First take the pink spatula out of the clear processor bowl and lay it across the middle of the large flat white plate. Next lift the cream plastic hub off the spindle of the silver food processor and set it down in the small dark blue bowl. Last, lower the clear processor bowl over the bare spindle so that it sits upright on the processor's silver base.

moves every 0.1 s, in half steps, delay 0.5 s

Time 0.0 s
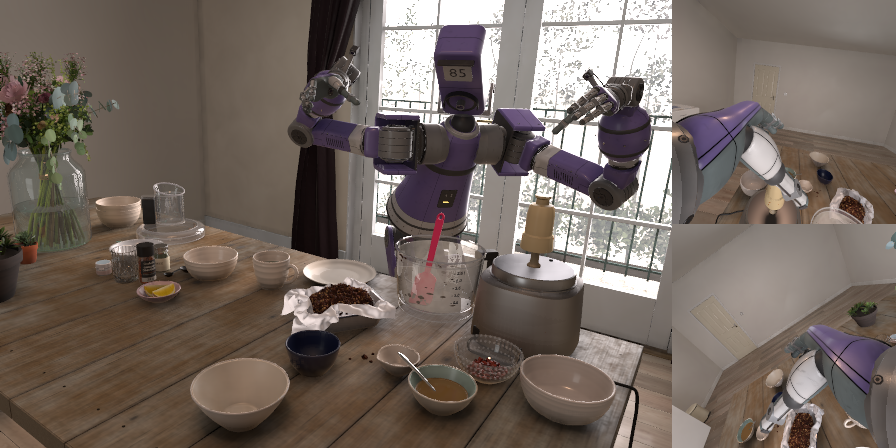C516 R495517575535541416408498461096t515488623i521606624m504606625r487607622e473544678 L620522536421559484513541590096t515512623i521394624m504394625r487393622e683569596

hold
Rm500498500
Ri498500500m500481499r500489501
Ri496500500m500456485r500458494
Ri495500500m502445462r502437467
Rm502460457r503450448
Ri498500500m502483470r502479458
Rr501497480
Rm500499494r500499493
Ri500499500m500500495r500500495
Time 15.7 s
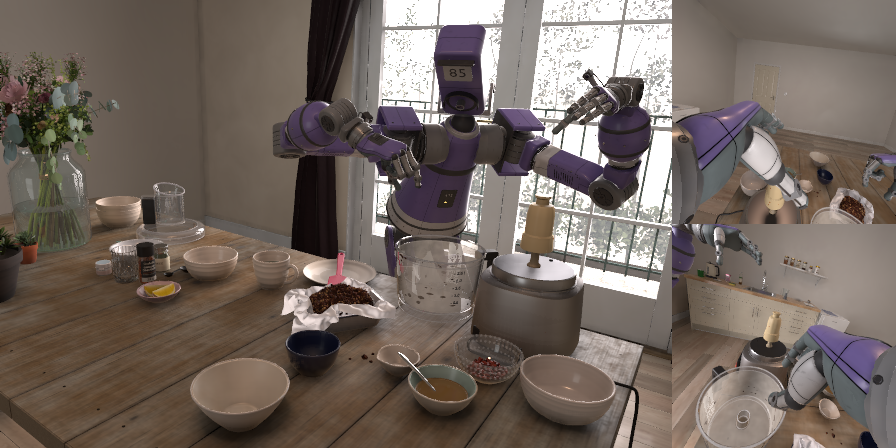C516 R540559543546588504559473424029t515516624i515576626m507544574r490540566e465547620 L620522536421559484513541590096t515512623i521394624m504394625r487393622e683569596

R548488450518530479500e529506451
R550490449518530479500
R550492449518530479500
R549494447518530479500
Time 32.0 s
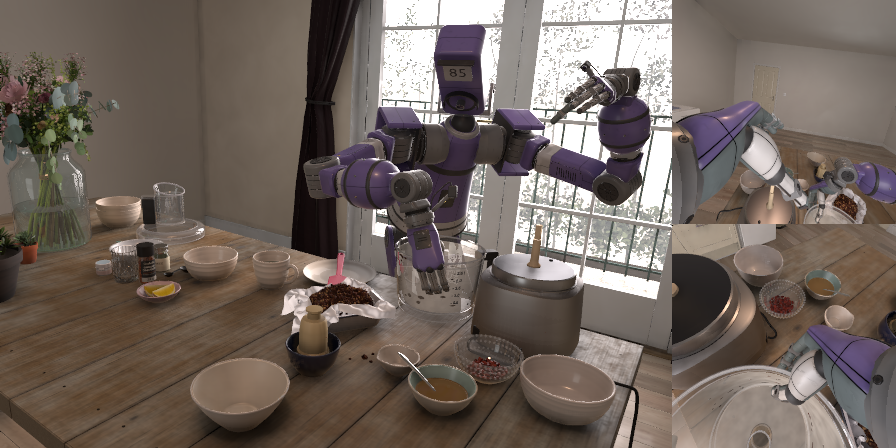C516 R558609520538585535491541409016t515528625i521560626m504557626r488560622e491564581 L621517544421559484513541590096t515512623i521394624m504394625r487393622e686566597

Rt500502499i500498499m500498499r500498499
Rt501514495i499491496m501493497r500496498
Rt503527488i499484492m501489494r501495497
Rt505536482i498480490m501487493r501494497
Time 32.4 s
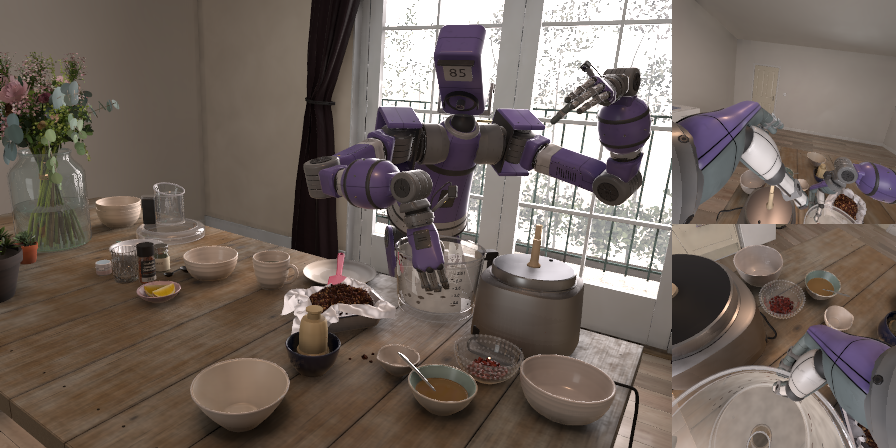C516 R558609520538585535491541409005t515534625i521554626m504554626r488552622e491564581 L621517544421559484513541590096t515512623i521394624m504394625r487393622e686566597

hold
Rm501487493r501495498
hold
hold
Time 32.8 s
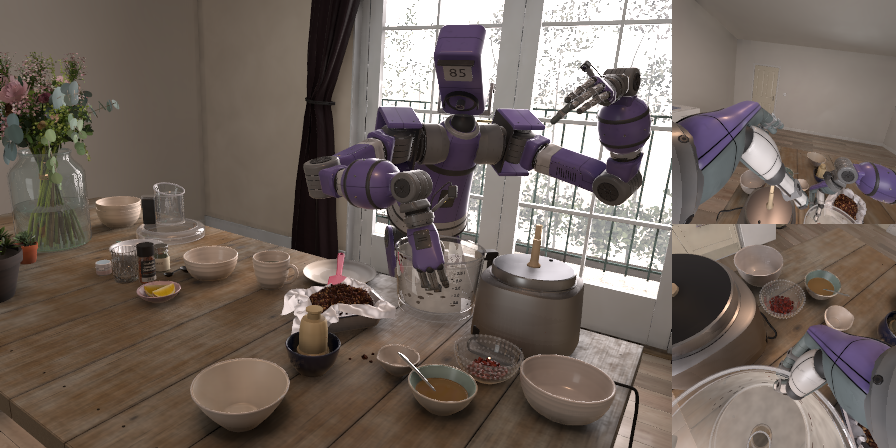C516 R558609520538586535491541409001t515536624i520551625m504553626r487551622e491564581 L621517544421559484513541590096t515512623i521394624m504394625r487393622e686566597

hold
hold
hold
hold
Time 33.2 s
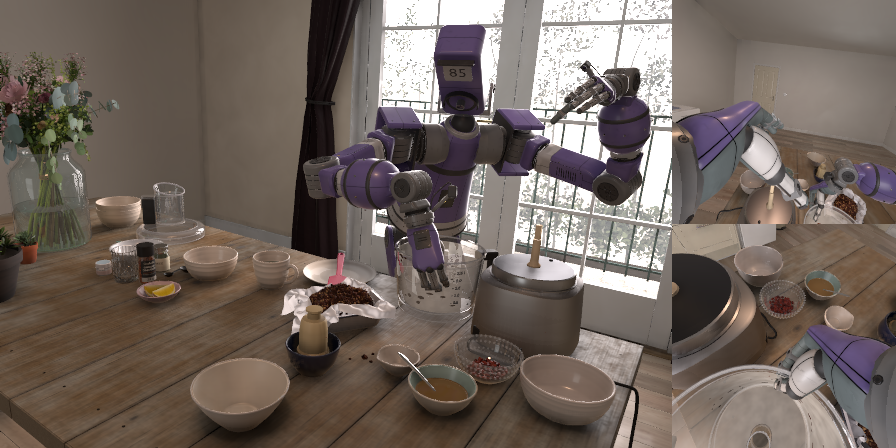C516 R558609520538586535491541409000t516537624i522550625m506553625r487551621e491564581 L621517544421559484513541590096t515512623i521394624m504394625r487393622e686566597

R502496499
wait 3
R498476501
R497452504e496476497
R495426503e497466495
R494406505e499462494
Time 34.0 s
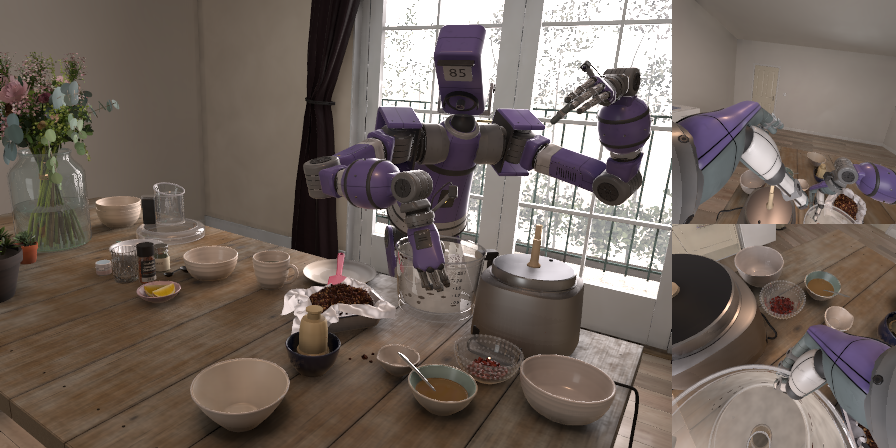C516 R558609520538586535491541409000t516537624i522550625m507553625r487551621e491564581 L621517544421559484513541590096t515512623i521394624m504394625r487393622e686566597

R490392503504506498500e503460492
R490390503504510500500t505535482m498486493r501494497e506458490
R488386502504512500500e510454488
R488384502506514499500e511454490
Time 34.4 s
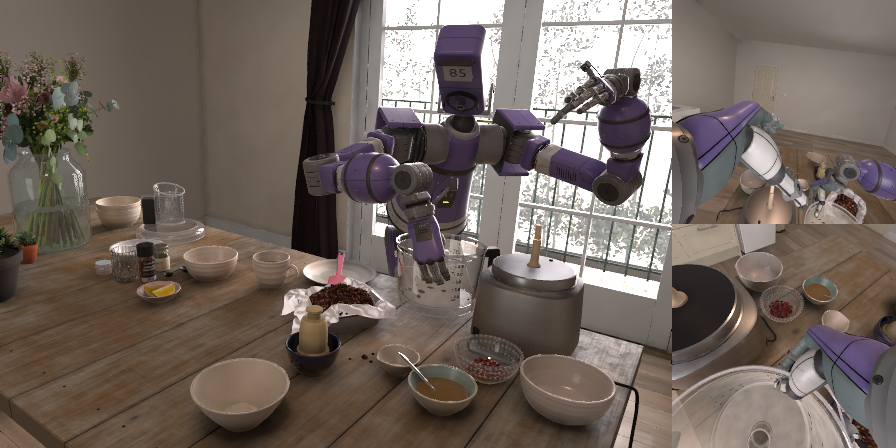C516 R558601520537586534491540409000t516537624i522550625m507553626r487551622e490561581 L621517544421559484513541590096t515512623i521394624m504394625r487393622e686566597

R491386500505516497500t506535482m504488494e518452486
R495382496504516498500e527448482
R504388487504516498500e540444473
R514388475505520497500m502486493r501496498e554440470 Le499500498
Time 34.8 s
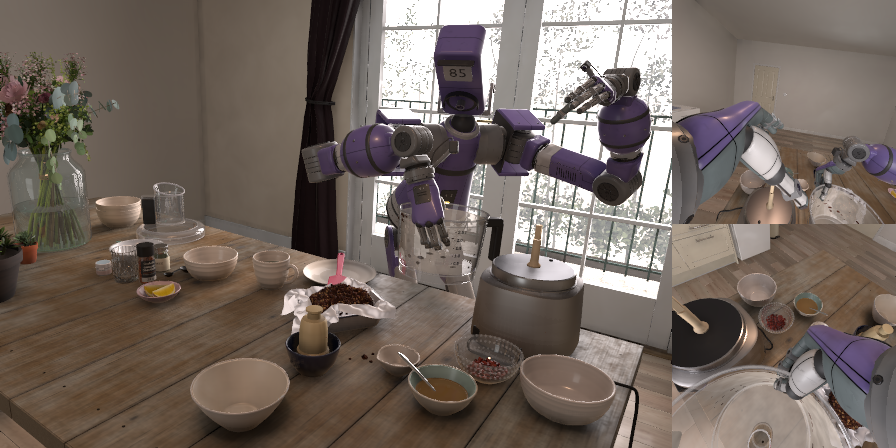C516 R556579520539587531486539409000t515537624i522550625m501553626r488549621e490552579 L621517544421559484513541590096t515512623i521394624m504394625r487393622e686566597

R530400462505524497500e574436464
R544414450504526498500e586436466
R559440436504528498500e601442465
R569470426504530498500m504487493r500498499e608458473
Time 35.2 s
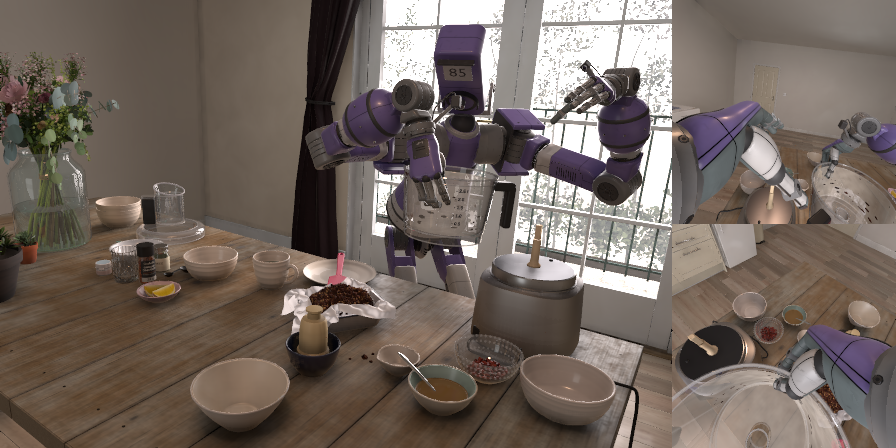C516 R555556519543587526476539411000t516537624i522550625m503554626r488550621e495542576 L621517544421559484513541590096t515512623i521394624m504394625r487393622e686566597

R577496422504530498500e616468476
R577514422504528498500e624478483
R571526429501524497500e615486492
R559538440501520497500t504534482m503486492r501497499e607494498
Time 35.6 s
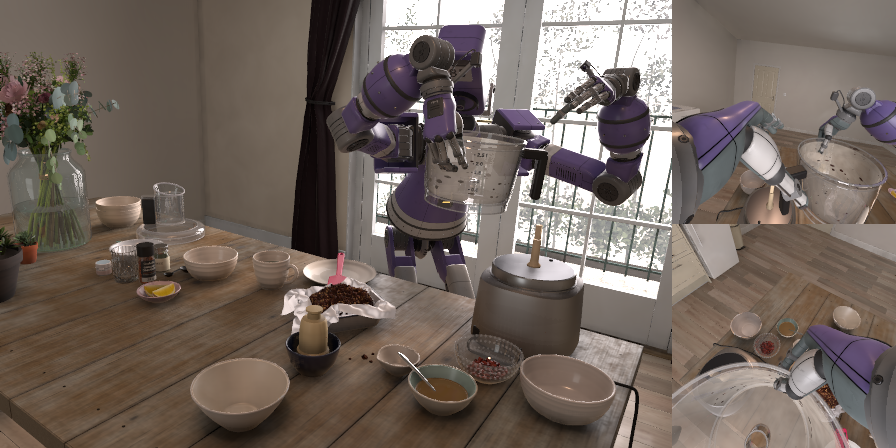C516 R562540511546586520463540416000t516537624i522550625m501553626r488549620e506532571 L621517544421559484513541590096t515512623i521394624m504394625r487393622e686566597

R542536455501514497500e585500503
R528528472501510497500e561500504
R511516487e529502503
Re511502503
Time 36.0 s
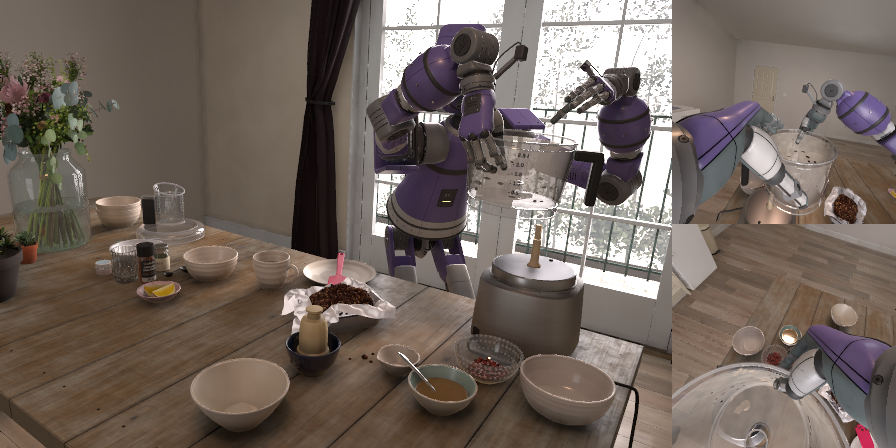C516 R578541493549586511446540426000t516537624i522551625m502554626r487549621e535524565 L621517544421559484513541590096t515512623i521394624m504394625r487393622e686566597

R498498501m504485491
R499498503503500494500
R499496503
Rm499486493
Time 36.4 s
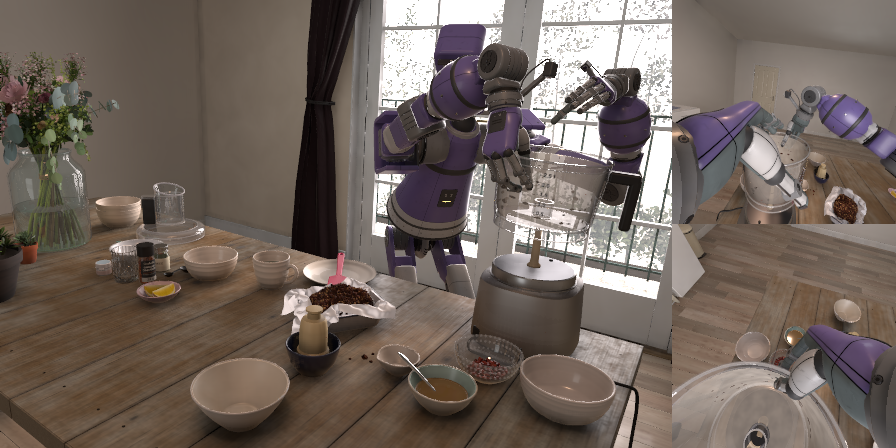C516 R585547486550587506440539431000t516537624i522551625m501553626r488549621e548524565 L621517544421559484513541590096t515512623i521394624m504394625r487393622e686566597

R497498504504500495500
hold
R498502505505500493500
R495514507505500488500
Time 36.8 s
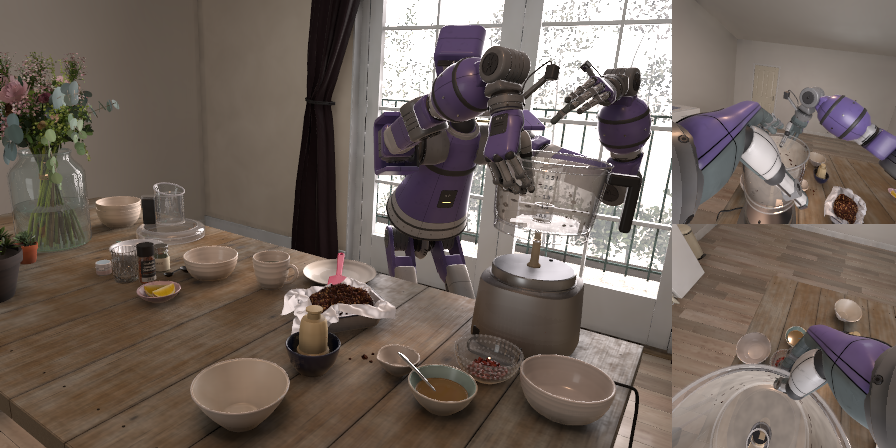C516 R585547486550586506440540431000t516537624i522550625m507553625r488551621e548524565 L621517544421559484513541590096t515512623i521394624m504394625r487393622e686566597

R491530509504500487500
R493546508
R498552505
R501552502
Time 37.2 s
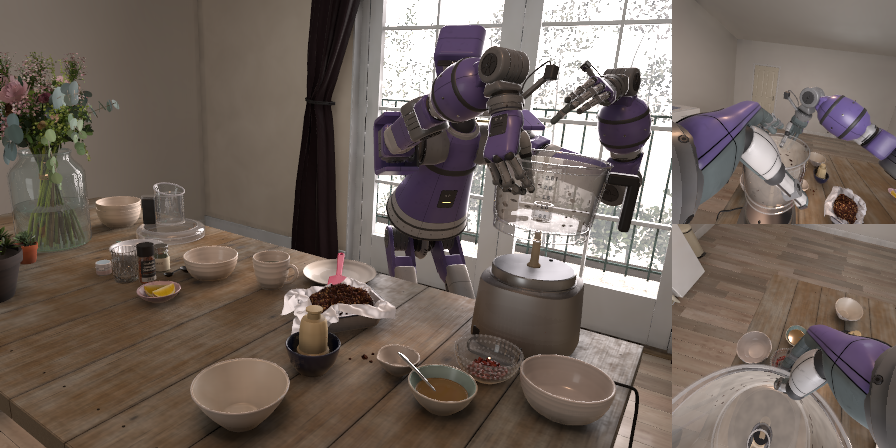C516 R585547486551586507441541431000t515537624i522550625m505553626r488551621e548525565 L621517544421559484513541590096t515512623i521394624m504394625r487393622e686566597

R499546503e476528497
R496540502e477522499
R498524501
Rt506534482m500485492
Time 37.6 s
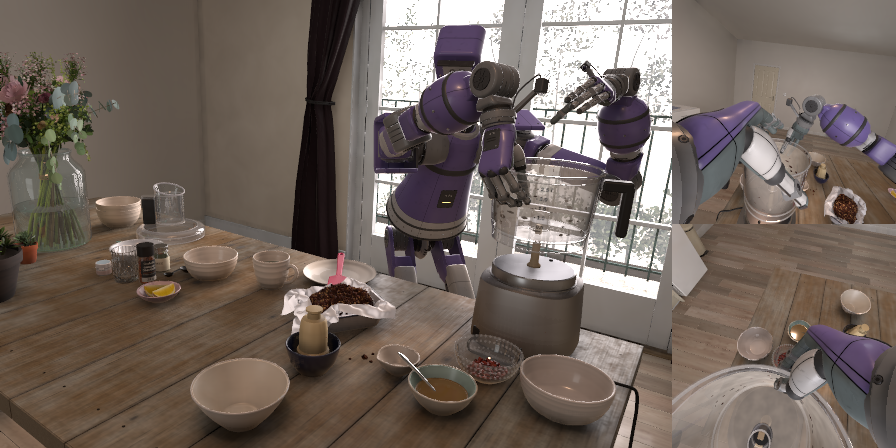C516 R584555487555583508442544431000t515537624i522550625m505553626r488551621e539531563 L621517544421559484513541590096t515512623i521394624m504394625r487393622e686566597

R501500502
R499496503
hold
R497496499
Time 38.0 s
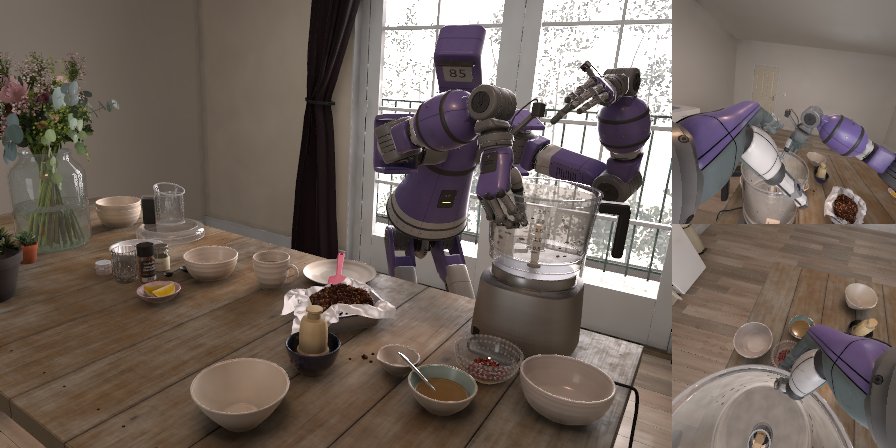C516 R584564487555583507442544431000t515537624i522550625m505553626r488551621e534537562 L621517544421559484513541590096t515512623i521394624m504394625r487393622e686566597

R498500496
R498504496502500495500
R499506498
R498508501
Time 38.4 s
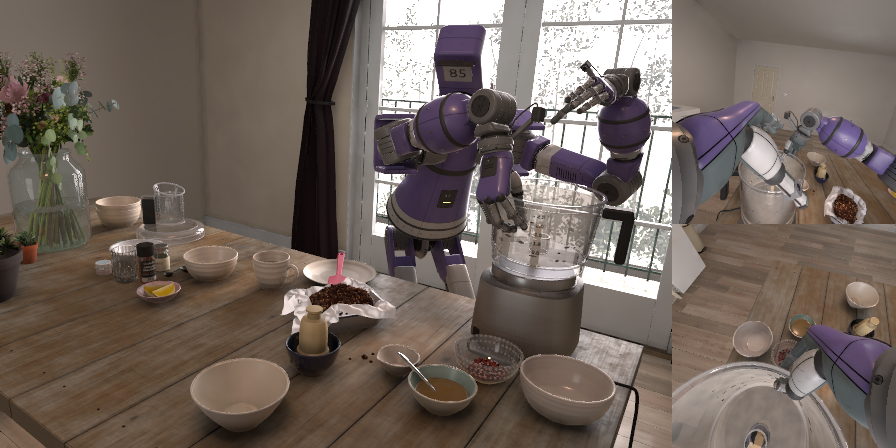C516 R584565487555583508442544431000t516537624i522550625m501553626r488549621e534538562 L621517544421559484513541590096t515512623i521394624m504394625r487393622e686566597

R499508503
R499510503
R498496501
Rt505535482m504485491r500499500
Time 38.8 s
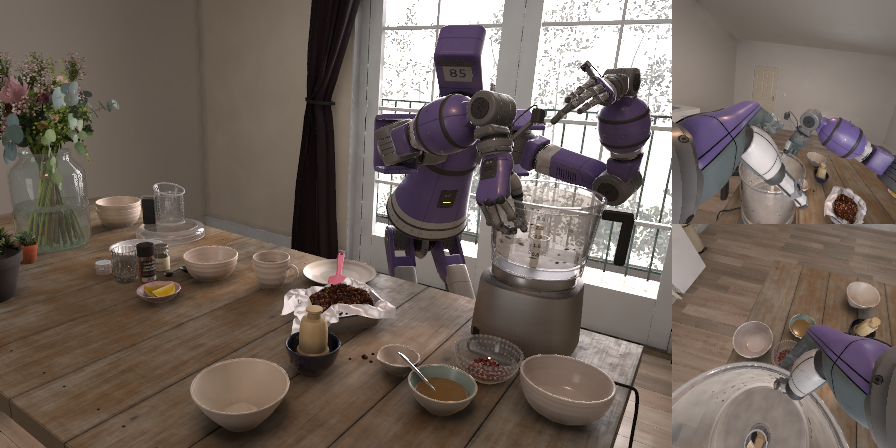C516 R584567486555583507443544431000t516536624i522550625m501553626r488549621e534539562 L621517544421559484513541590096t515512623i521394624m504394625r487393622e686566597

hold
hold
hold
hold
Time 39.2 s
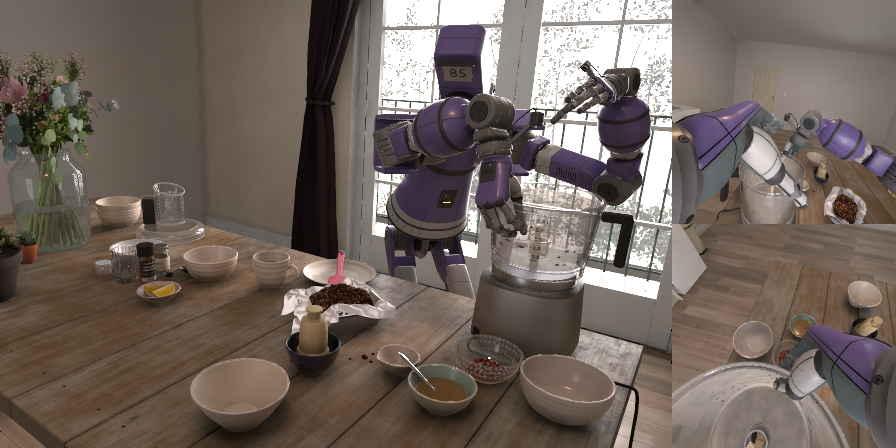C516 R584567487555583507443544431000t516536624i522550625m501553625r488549621e533540562 L621517544421559484513541590096t515512623i521394624m504394625r487393622e686566597

Ri497480489r501497499
R497494504
R494492505
R494496505
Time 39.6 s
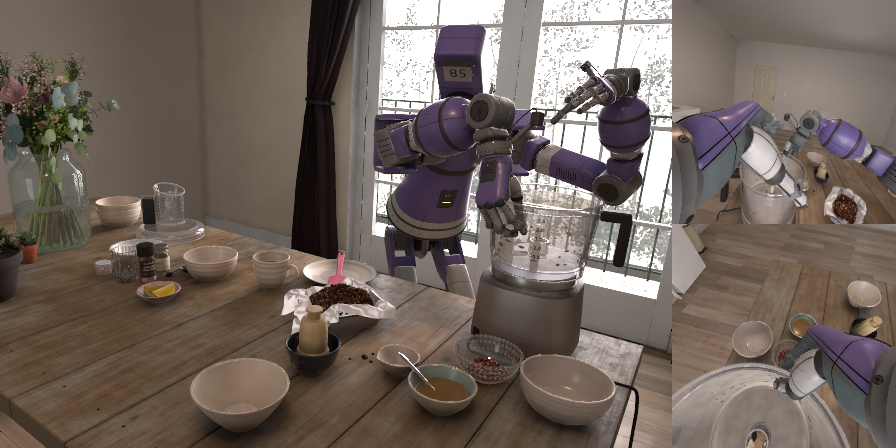C516 R584567486555583507443544431000t516537624i522550625m504553625r488550621e533540562 L621517544421559484513541590096t515512623i521394624m504394625r487393622e686566597

R496502502
R498508501
R498508501
R498508501
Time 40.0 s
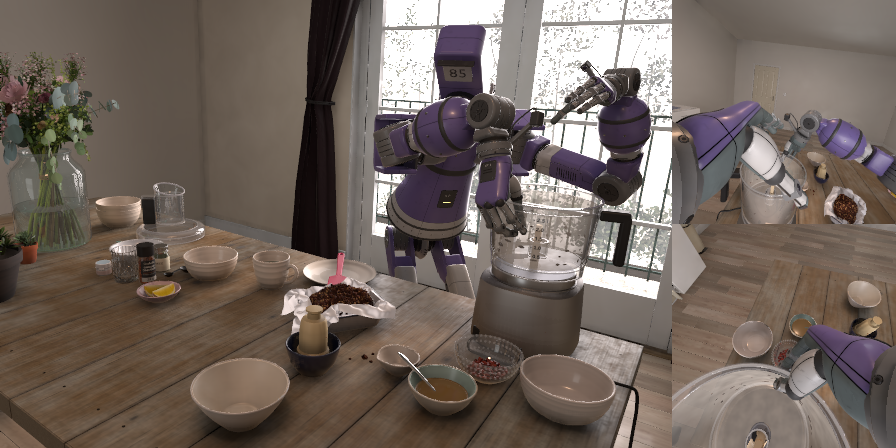C516 R584567487555583507443544431000t516537624i521550625m504553625r488550621e533540562 L621517544421559484513541590096t515512623i521394624m504394625r487393622e686566597

R499506503
R499508503
R501508502
R500508500
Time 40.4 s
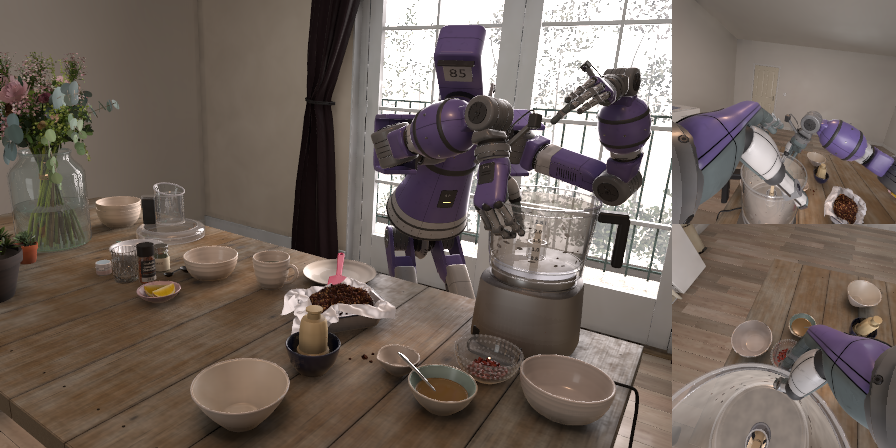C516 R583569487555583507443544431000t516537624i521550625m504553625r488550621e532541562 L621517544421559484513541590096t515512623i521394624m504394625r487393622e686566597

R498508501
R498506501
R498496501t504535482i498481490
R500496500
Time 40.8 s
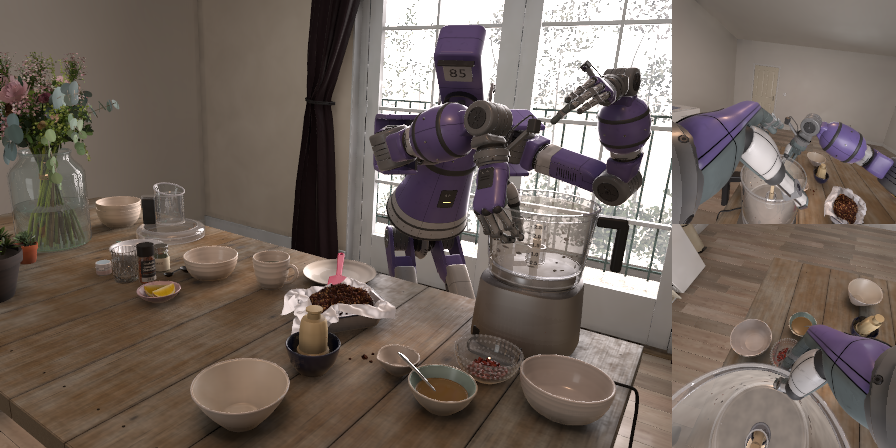C516 R583571487555583507443544431000t516536624i521550625m504553625r488550621e531542562 L621517544421559484513541590096t515512623i521394624m504394625r487393622e686566597

hold
hold
hold
hold
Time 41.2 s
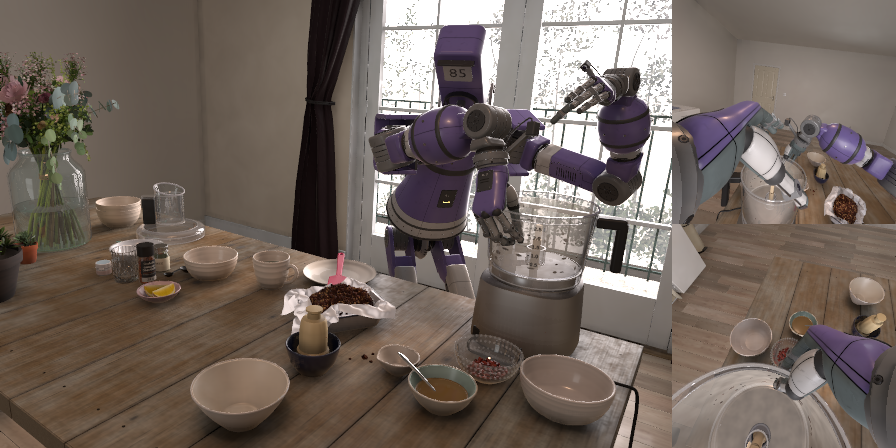C516 R583572487555583507443544431000t516536624i521550625m504553625r488550621e531543562 L621517544421559484513541590096t515512623i521394624m504394625r487393622e686566597

Rt504533484i499482491m501486492
R501500502500500500500t502517494i500491497m501493497r500498499
Rt500499500i499500500m499500500r500501500
R498502501i499501500m499501500
R497502499t500499500i500502500m500502500r500502500
Ri500502500m500503500r500503500
Rt500499500i500504500m500504500r500504500
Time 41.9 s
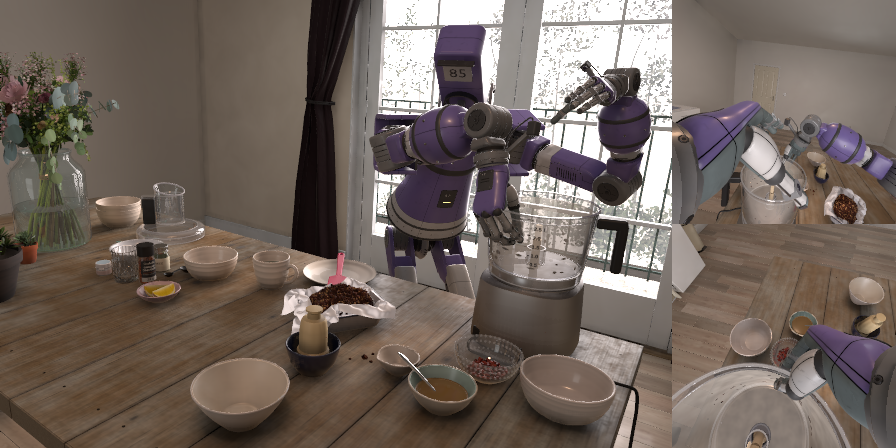C516 R584572487555583507443543431000t516536624i521551625m505553625r488550621e531543562 L621517544421559484513541590096t515512623i521394624m504394625r487393622e686566597

Rt500492500i500512500m500510500r500514500
Rt500485499i500516500m500514500r500518500
Rt500479499i501519500m500514500r500520500
Rt500482500i501519500m500516500r500519500
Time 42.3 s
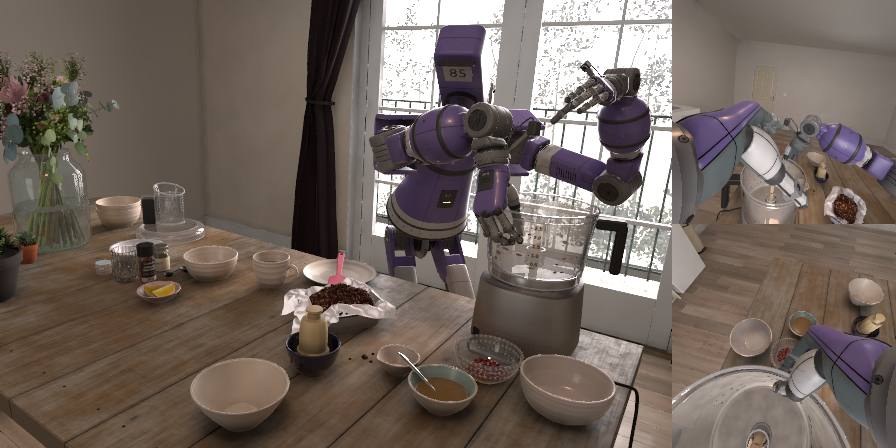C516 R584572487555583507443544431006t515533624i520552625m504555625r488552621e531543562 L621517544421559484513541590096t515512623i521394624m504394625r487393622e686566597

Ri500515500m500515500r500513500
Rt500497501i500509500m500511500r500508500
hold
hold
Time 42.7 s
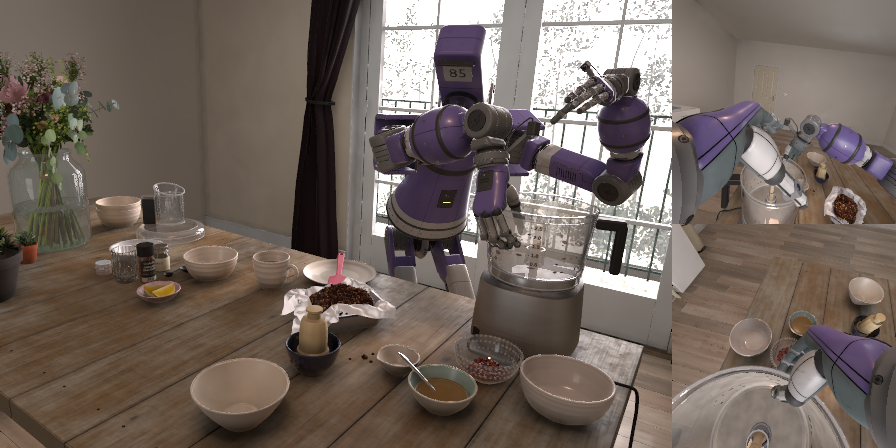C516 R583572487555583507443544431035t515519624i520569625m504569625r488570621e531543562 L621517544421559484513541590096t515512623i521394624m504394625r487393622e686566597

hold
hold
R500488500
R500468500
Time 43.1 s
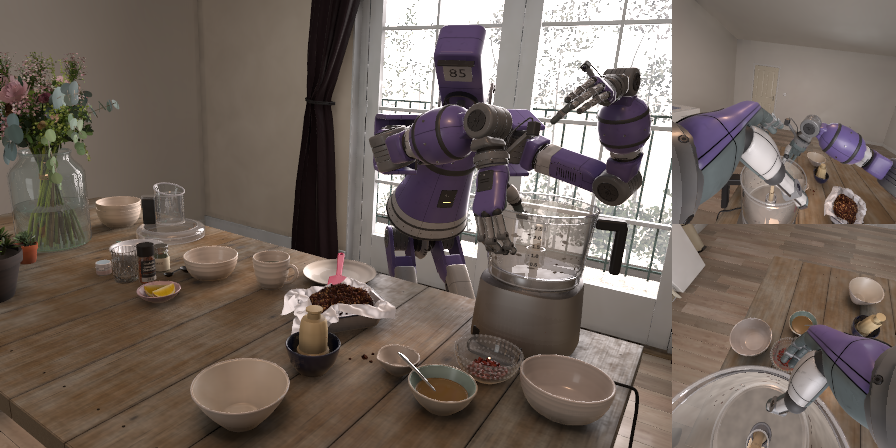C516 R583572487555583507443544431060t515509625i521584625m504584625r488584622e531543562 L621517544421559484513541590096t515512623i521394624m504394625r487393622e686566597

R500444500
R498428501
R485420501495500503500
R467422501488502504500
R439430505482506505500
R417442505476508506500e413488518
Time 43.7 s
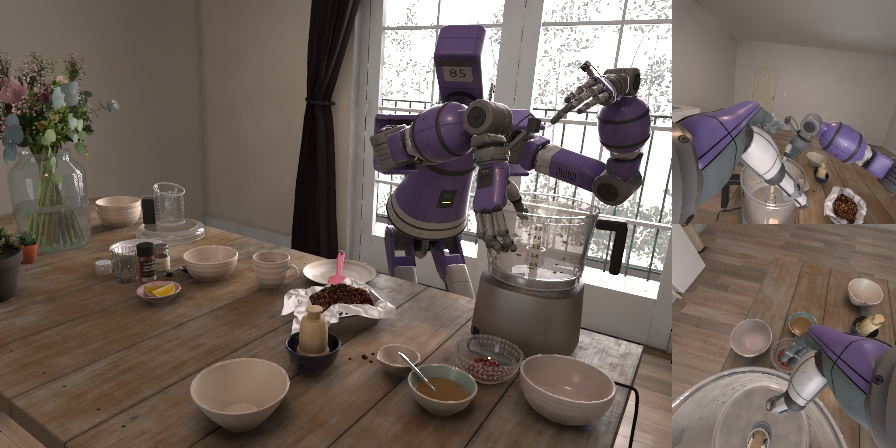C516 R583568487555583507443544431060t515509625i521584625m504584625r488584622e533540562 L621517544421559484513541590096t515512623i521394624m504394625r487393622e686566597

R400462507471508509500
R395482507469508509500
R399500505471508509500
R410510504474506507500
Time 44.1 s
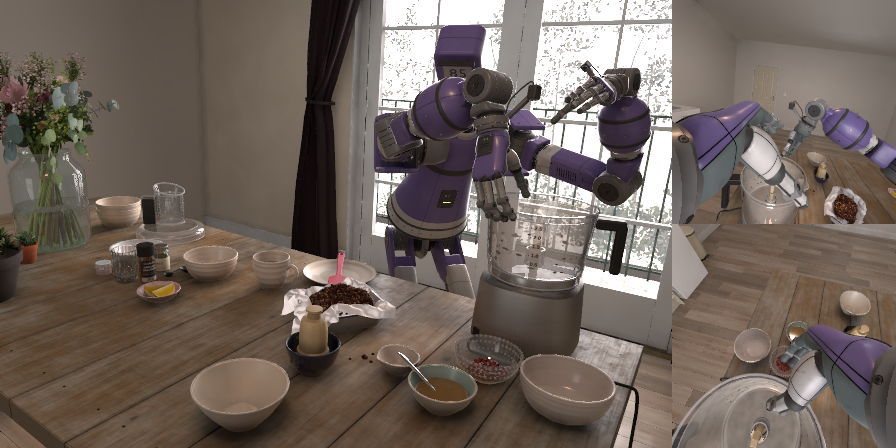C516 R579552487554584503441540429060t515509625i521584625m504584625r488584622e530532563 L621517544421559484513541590096t515512623i521394624m504394625r487393622e686566597

R430516505479504507500
R450514503484504504500
R470508502490502503500
hold
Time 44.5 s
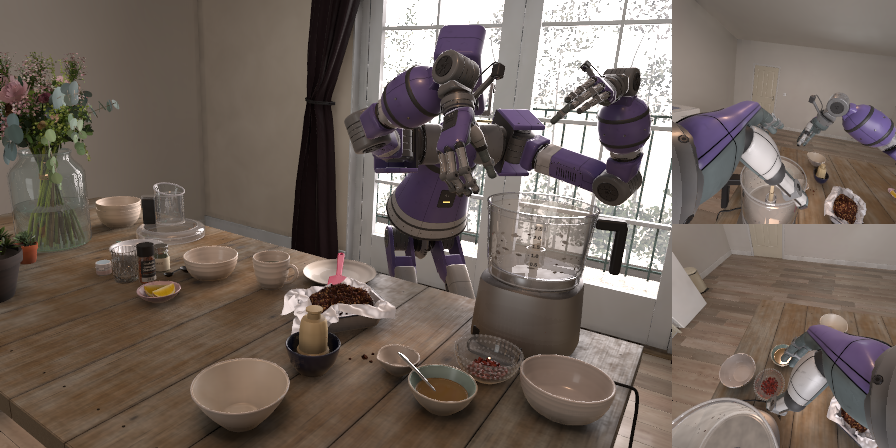C516 R559545488548586482435521427060t515509625i521584625m504584625r488584622e508535569 L621517544421559484513541590096t515512623i521394624m504394625r487393622e686566597

R497500499
hold
hold
hold
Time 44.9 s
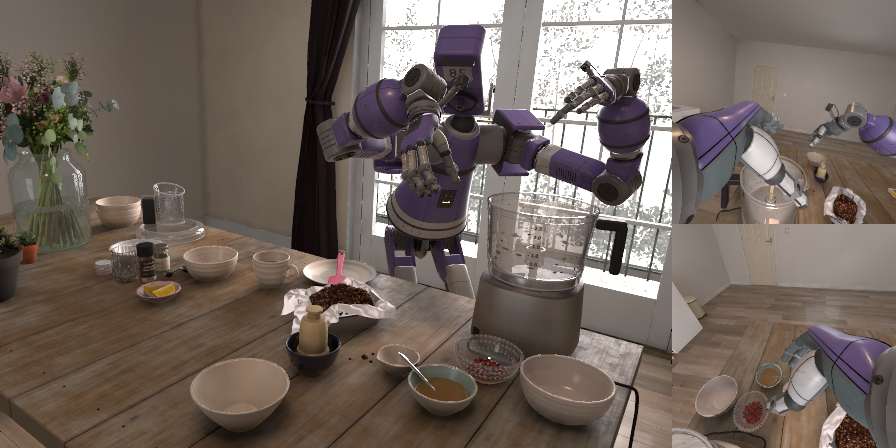C516 R546547488544584469432508427060t515509625i521584625m504584625r488584622e499540574 L621517544421559484513541590096t515512623i521394624m504394625r487393622e686566597

hold
hold
hold
hold
